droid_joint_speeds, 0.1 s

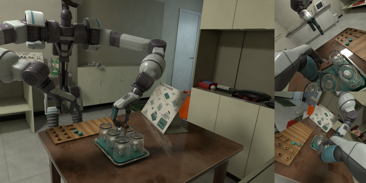R joints 84 55 -88 110 100 -52 -46, 568 -132 194, 0 -1 -100, -1 100 -1, 0, tips 44 96 117, 40 136 150, 7 50 80. L joints 94 49 -104 96 113 -44 -56, 639 139 153, -1 0 -100, -4 100 0, 18, tips 20 -40 153, 34 -78 154, 9 -78 155. Torso joints 536. Base. Camera 1494 -330 572, -81 53 -24, 53 85 7

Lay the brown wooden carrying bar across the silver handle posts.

[0.00, 0.00, 0.00, -0.01, 0.00, 0.00, 0.00, 1.00, 0.000, 0.000, 0.000, 0.000, 0.000, 0.000, 0.000, 0.000, 0.000, 0.00, 0.02, -0.01, 0.05, -0.03, 0.02, 0.04, 0.97, 0.000, 0.000, 0.000, 0.000, 0.000, 0.000, 0.000, 0.000, 0.000, 0.001, 0.000, 0.000, 0.00]
